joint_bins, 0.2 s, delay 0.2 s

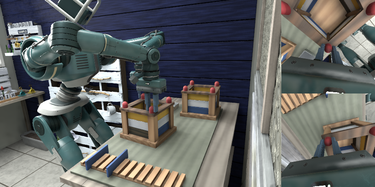R joints 105 22 -112 90 -75 74 -18, 482 -75 172, 0 0 -100, -99 14 0, 24. L joints 100 32 -102 119 94 -80 21, 361 84 171, 0 1 -100, -91 -42 0, 24. Torso joints 293. Base. Camera 820 -773 451, -47 84 -27, 88 47 -6

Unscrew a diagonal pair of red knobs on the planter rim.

126 129 131 128 126 130 42 34 132 128 124 127 132 132 210 35 128 128 128 128
